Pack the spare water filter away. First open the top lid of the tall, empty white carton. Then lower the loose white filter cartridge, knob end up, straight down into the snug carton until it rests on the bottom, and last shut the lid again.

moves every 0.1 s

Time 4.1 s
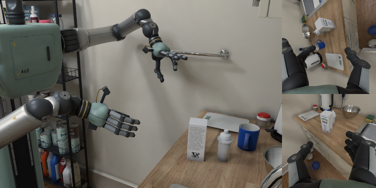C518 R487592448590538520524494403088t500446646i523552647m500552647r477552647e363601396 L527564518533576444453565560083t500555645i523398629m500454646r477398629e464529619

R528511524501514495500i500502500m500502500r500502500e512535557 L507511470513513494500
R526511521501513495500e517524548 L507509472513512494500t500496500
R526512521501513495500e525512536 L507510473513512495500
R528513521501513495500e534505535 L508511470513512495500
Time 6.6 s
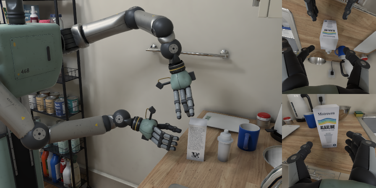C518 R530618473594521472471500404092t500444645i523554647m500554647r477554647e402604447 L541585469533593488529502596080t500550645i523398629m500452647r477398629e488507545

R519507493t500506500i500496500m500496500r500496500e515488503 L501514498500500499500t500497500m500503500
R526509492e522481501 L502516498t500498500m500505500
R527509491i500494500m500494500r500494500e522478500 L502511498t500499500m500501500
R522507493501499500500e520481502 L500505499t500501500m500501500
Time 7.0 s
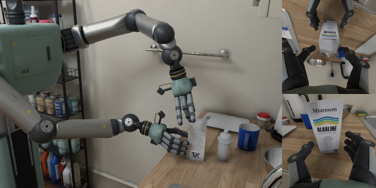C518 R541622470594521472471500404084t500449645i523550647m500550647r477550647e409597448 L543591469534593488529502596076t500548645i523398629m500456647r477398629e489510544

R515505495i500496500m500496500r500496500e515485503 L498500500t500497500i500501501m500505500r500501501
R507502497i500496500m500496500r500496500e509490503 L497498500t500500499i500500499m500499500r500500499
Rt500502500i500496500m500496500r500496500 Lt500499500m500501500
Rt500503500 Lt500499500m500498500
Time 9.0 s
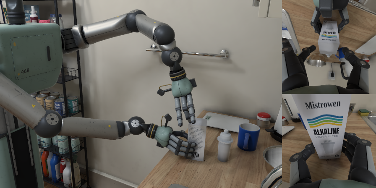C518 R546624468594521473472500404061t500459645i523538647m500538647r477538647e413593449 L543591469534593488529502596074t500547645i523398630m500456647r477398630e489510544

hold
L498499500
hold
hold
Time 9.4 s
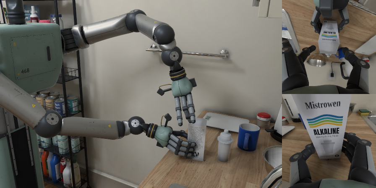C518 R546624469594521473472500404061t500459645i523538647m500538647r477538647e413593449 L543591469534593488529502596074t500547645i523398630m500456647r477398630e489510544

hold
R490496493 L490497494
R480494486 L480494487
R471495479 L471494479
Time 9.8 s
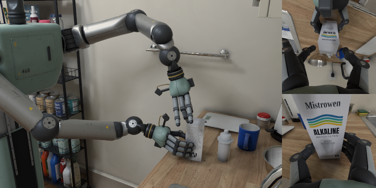C518 R542623466594521473472500404061t500459645i523538647m500538647r477538647e410596443 L539590467534593488529502596074t500547645i523398630m500456647r477398630e489509543

R468496476e480513464 L467497475
R469499477e481510467 L468499477e495496479
R473500481e483507473 L473500480e493490480
R479502486 L479502486e494492483
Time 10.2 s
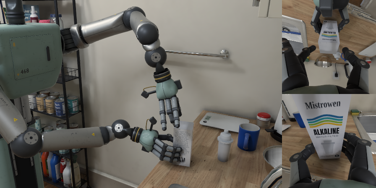C518 R529623456594521473472501404061t500459645i523538647m500538647r477538647e401601429 L526590457534593488529501596074t500547645i523398630m500455647r477398630e487507535

R486504491 L486503491
L492503496
hold
R499499501
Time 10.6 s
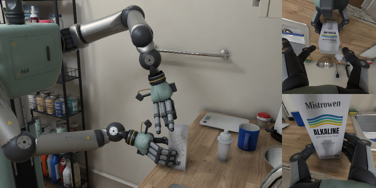C518 R526624454594521473472501404061t500459645i523538647m500538647r477538647e398602426 L523591454534593488529501596074t500547645i523398630m500455647r477398630e486506533

hold
hold
hold
hold
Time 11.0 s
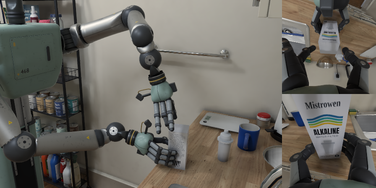C518 R526624454594521473472501404061t500459645i523538647m500538647r477538647e398602426 L523591454534593488529502596074t500547645i523398630m500455647r477398630e486506533

hold
hold
hold
L499504500500499500500t500499500m500501500
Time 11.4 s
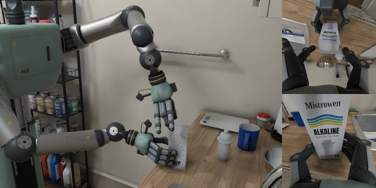C518 R526624454594521473472500404061t500459645i523538647m500538647r477538647e398602426 L523591454534593488529502596074t500547645i523398630m500455647r477398630e486506533

L499509500
L499510499500499500500m500502500
L500509499t500497500i500501501m500506500r500501501
L499505500i500499499m500502500r500499499
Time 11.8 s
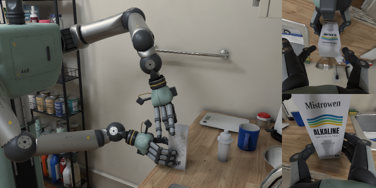C518 R526624454594521473472500404061t500459645i523538647m500538647r477538647e398602426 L523596454534593488528502596071t500546645i523399630m500457647r477399630e487509532

Lt500497500i500500499m500504500r500500499
Lt500499500i500498498m500498500r500498498
Lt500499500i500498498m500502500r500498498
Lt500496500m500502500
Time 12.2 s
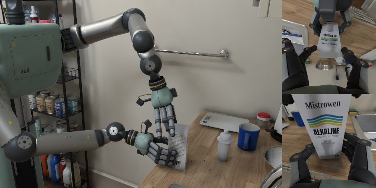C518 R526624454594521473472500404061t500459645i523538647m500538647r477538647e398602426 L523596454534593488528502596068t500544645i523400632m500459647r477400632e487509532

Lt500497500i500498498m500505500r500498498
Lt500499500i500497498m500501500r500497498
Lt500497500
Li500498498m500505499r500498498
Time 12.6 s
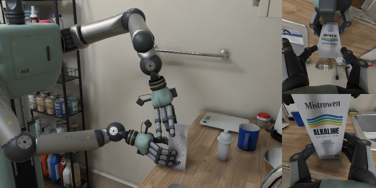C518 R526624454594521473472500404061t500459645i523538647m500538647r477538647e398602426 L523596454534593488528502596064t500542645i523399631m500461647r477399631e487509532

Li500503502r500503502
L499496500t500497499i500506505m500506499r500506505
L499492500t500496500i500506505r500506505
L501487499i500506504r500506504
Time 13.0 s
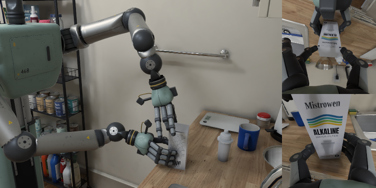C518 R526624454594521473472500404061t500459645i523538647m500538647r477538647e398602426 L523595454534593488528502596062t500541645i523403634m500462646r477403634e487508532

L503483499i500505504r500505504
L508479497i500504503r500504503
L513477496
L518479495
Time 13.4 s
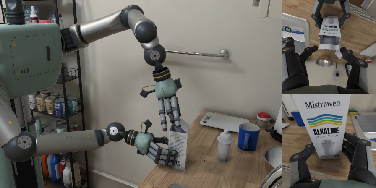C518 R526624454594521473472500404061t500459645i523538647m500538647r477538647e398602426 L527586453534593488528502596062t500541645i523408637m500462646r477408637e485505531

L522484493
L526489493500500499500
L525495493
L521501494
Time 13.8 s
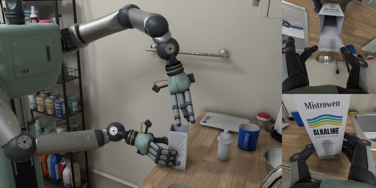C518 R526624454594521473472500404061t500459645i523538647m500538647r477538647e398602426 L538582450534593489528502596062t500541645i523408638m500462646r477408638e483505525

L518503495
L512503497
L507503498t500498500m500504500
Lt500499500m500501500
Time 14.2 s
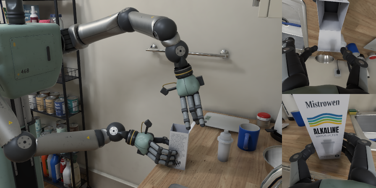C518 R526624454594521473472500404061t500459645i523538647m500538647r477538647e398602426 L544584448534593489528502596062t500541645i523408638m500462646r477408638e483508520

Lt500501500m500499500
hold
L499499500t500501500m500499500
Lt500502500m500499500
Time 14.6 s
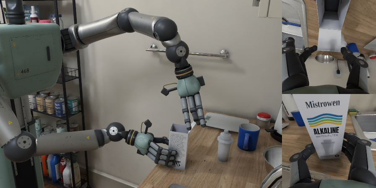C518 R526624454594521473472500404061t500459645i523538647m500538647r477538647e398602426 L545584448534593488528502596064t500542645i523408638m500460646r477408638e483509520

Lt500503500m500498500
L498499501m500498500
Li500496497m500498500r500496497
Lt500501500i500493495r500493495
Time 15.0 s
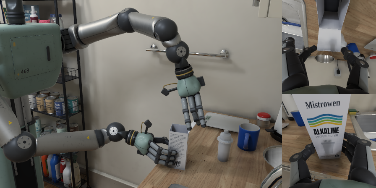C518 R526624454594521473472500404061t500459645i523538647m500538647r477538647e398602426 L545584448534593488528502596068t500544645i523408637m500458646r477408637e483509520

Li500492493r500492493
Li500493494r500493494
hold
Li500497498r500497498
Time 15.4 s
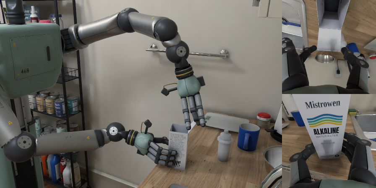C518 R526624454594521473472501404061t500459645i523538647m500538647r477538647e398602426 L545584448534593488528502596069t500544645i523402633m500458646r477402633e483509520

hold
Li500496496r500496496
L498500501i500497497r500497497
hold
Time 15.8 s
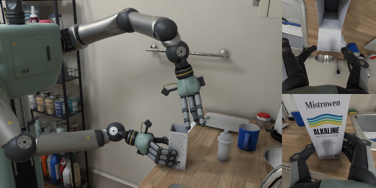C518 R526624454594521473472501404061t500459645i523538647m500538647r477538647e398602426 L545584448534593488528502596069t500544645i523399630m500458646r477399630e483509520

hold
hold
hold
hold
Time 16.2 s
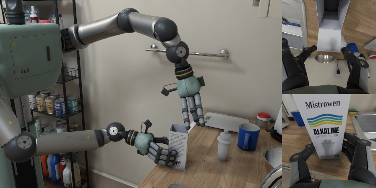C518 R526624454594521473472501404061t500459645i523538647m500538647r477538647e398602426 L545584448534593488528502596069t500544645i523398629m500458646r477398629e483509520

hold
hold
hold
hold
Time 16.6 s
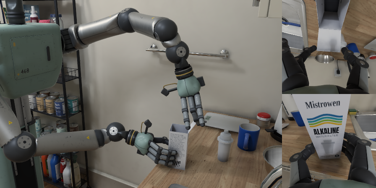C518 R526624454594521473472501404061t500459645i523538647m500538647r477538647e398602426 L545584448534593488528502596069t500544645i523398629m500458646r477398629e483509520

hold
hold
hold
hold
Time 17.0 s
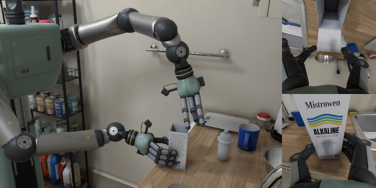C518 R526624454594521473472501404061t500459645i523538647m500538647r477538647e398602426 L545584448534593488528502596069t500544645i523398629m500458646r477398629e483509520

hold
hold
hold
hold
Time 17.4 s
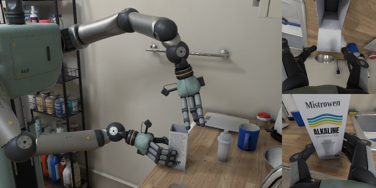C518 R526624454594521473472501404061t500459645i523538647m500538647r477538647e398602426 L545584448534593488528502596069t500544645i523398629m500458646r477398629e483509520

hold
hold
hold
hold
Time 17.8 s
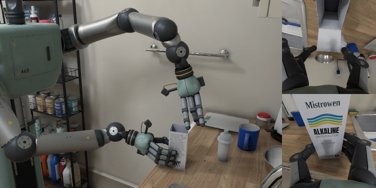C518 R526624454594521473472500404061t500459645i523538647m500538647r477538647e398602426 L545584448534593488528502596069t500544645i523398629m500458646r477398629e483509520

hold
hold
hold
hold
